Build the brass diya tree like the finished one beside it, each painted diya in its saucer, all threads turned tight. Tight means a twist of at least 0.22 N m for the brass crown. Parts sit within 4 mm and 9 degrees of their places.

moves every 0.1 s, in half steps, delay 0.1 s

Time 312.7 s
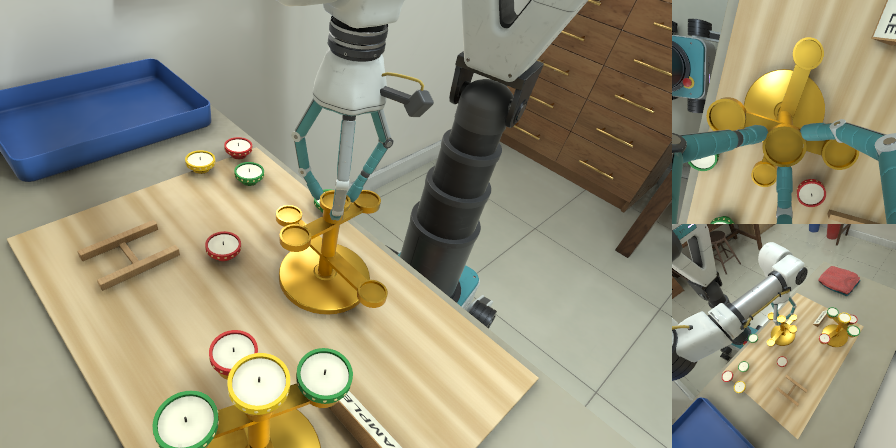C542 R511600374500600500405500470036t500476699i522512699m479513699e455529442

R503498501500654500500
R503500501500656500500
R503500501500656500500
R504500500500656500500i490497498m508492498e497500504
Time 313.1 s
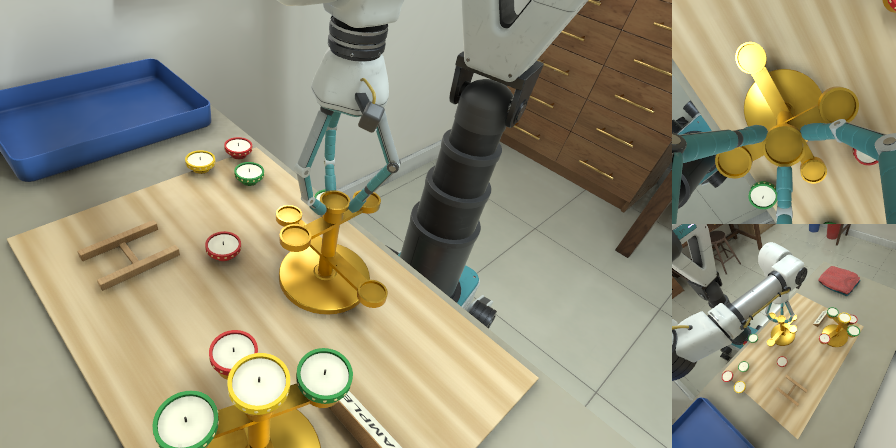C542 R511600374500600500408501540036t500476699i522512699m479513699e454529442

R504498500500654500500
R504498500500654500500
R504498500500654500500t500508498i489495497m510492497
R503500501500656500500t500509498i487494496m511491496
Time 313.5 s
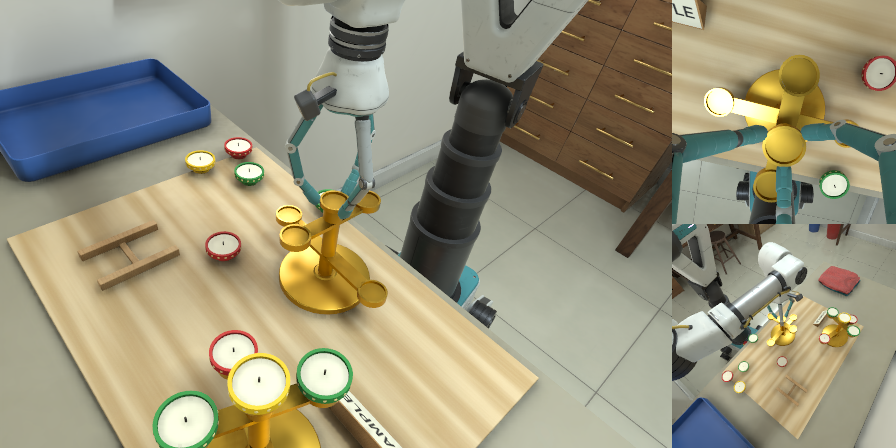C542 R511600374500600500468501595036t500476699i521512699m479512699e454529442

R503500501500656500500t500510498i486493496m513490496
R503500501500656500500
R504500500500656500500e499500503
R504500500500654500500m512491496
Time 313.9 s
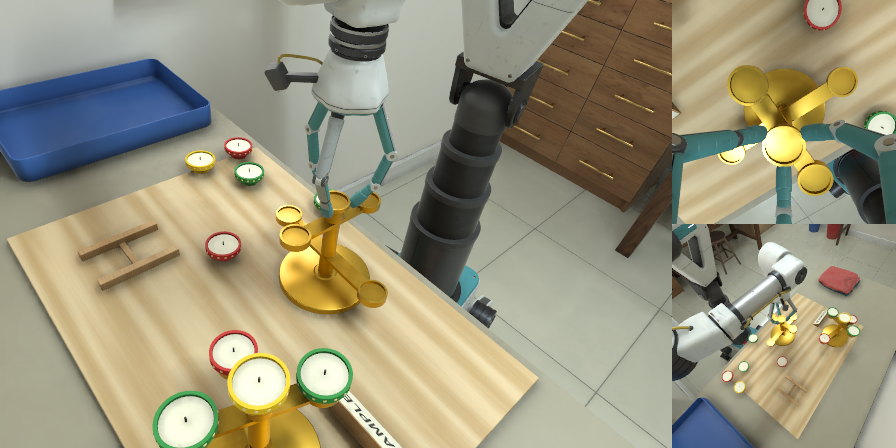C542 R511600374500600499548501588035t500476699i521512699m479512699e455529442

R504500500500654500500
R504500500500654500500
R503500501500656500500
R503500501500656500500
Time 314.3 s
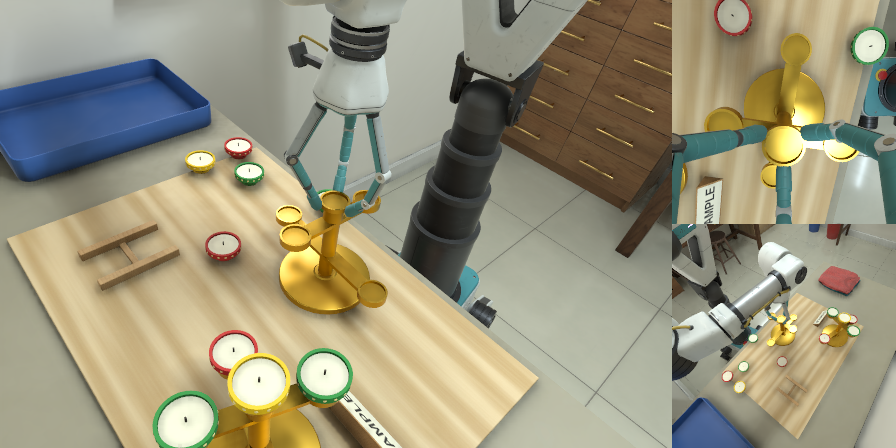C542 R511600374500600500597500524035t500476699i521512699m479512699e455529442

R503500501500656500500e497502504
R503500501500648500500
R503500501500610500500
hold
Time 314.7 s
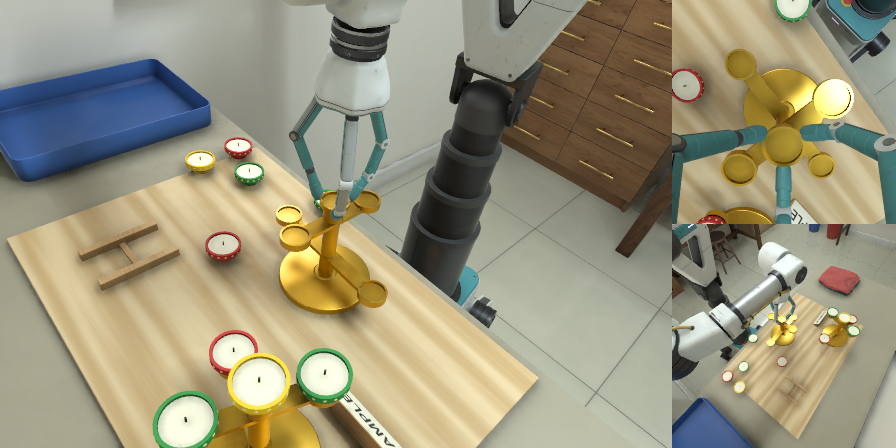C542 R511601374500600500584500446035t500476699i521512699m479512699e455530442

hold
hold
hold
hold
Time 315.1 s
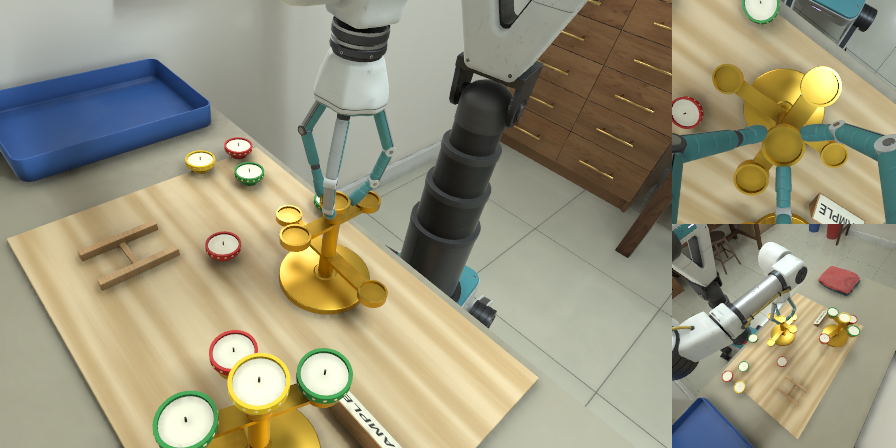C542 R511601374500600500573500431035t500476699i520512699m479512699e455530442

R503500501502494499500t500508498i491495497m509493497
R503500501502480499500t500503499i497498499m503498499
R503500501500442500500t500499500i501500500m499500500
R503498501500402500500t500499500i501501500m499501500
R503498501500370500500t500498500i502501500m499501500
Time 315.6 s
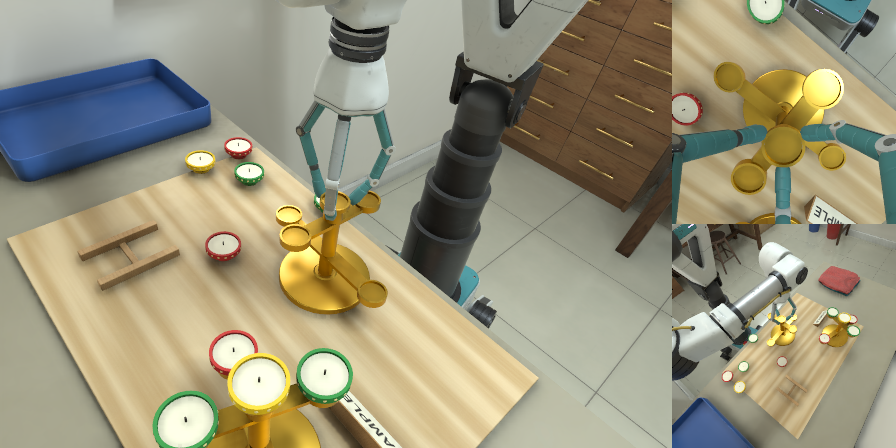C542 R511601374500600500579500438037t500475699i521512699m477512699e455530442

R503498501500356500500t500498500i502501500m499502500
R504498500500350500500t500497500i502501500m499502500e499494503
R504498500500350500500t500499500m499501500
R502498499498348501500t500499500i502501500m499501500
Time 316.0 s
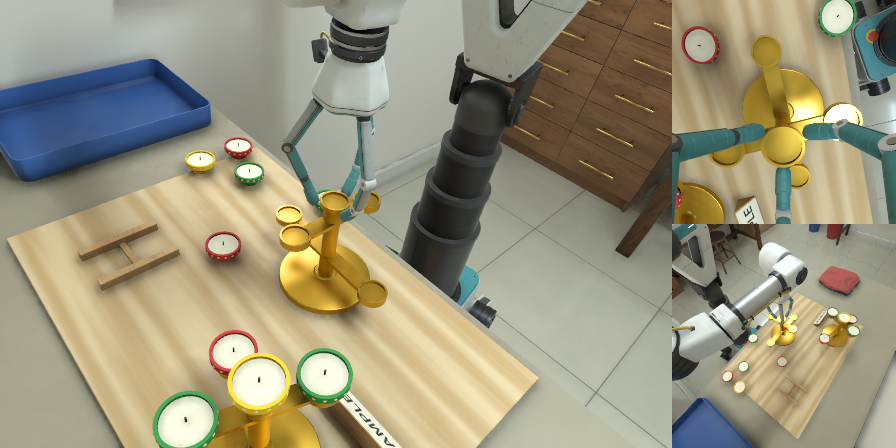C542 R511601374500600500600500505042t500472699i523514699m476514699e455530442

R503498501498348501500
R503498501500348500500
R503498501500348500500t500499500
R503498501500348500500
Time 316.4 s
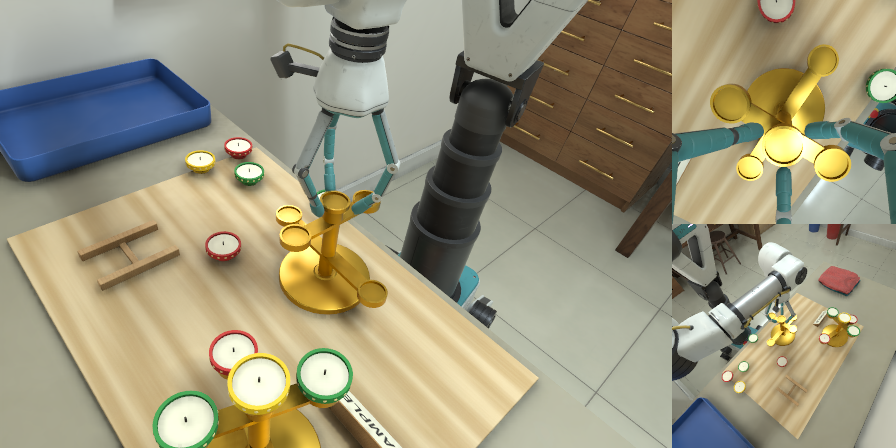C542 R511601374500600500565500576045t500471699i525515699m475514699e455529442

R503498501500348500500
R503498501500348500500e497494504
R503498501500348500500
R502498499500348500500
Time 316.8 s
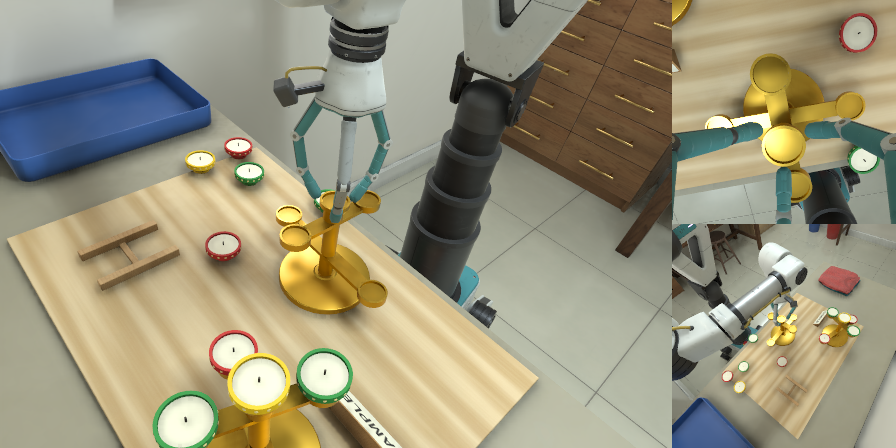C542 R511601374500600500480500598046t500470699i525515699m475514699e455529442

R502498499498348501500
R502498499498348501500
R503498501500348500500
R503498501500348500500
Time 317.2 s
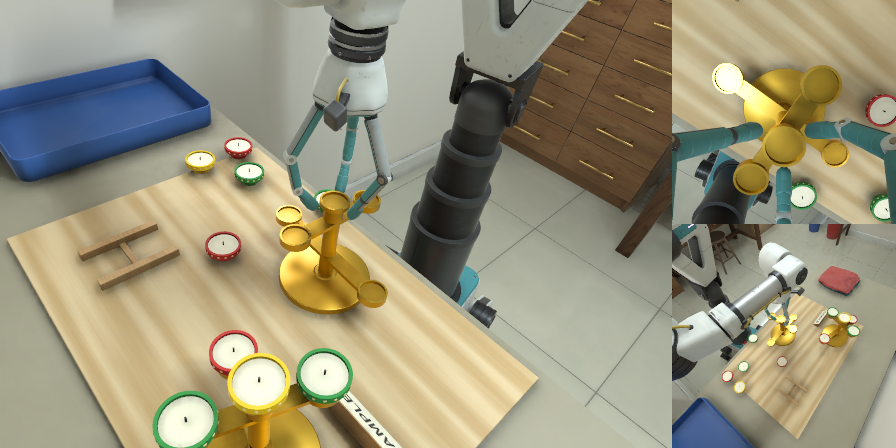C542 R511601374500600500415500553046t500470699i525515699m475514699e455529442

R504498500500348500500
R504498500500348500500
R503498501500348500500e499494503
R503498501500348500500
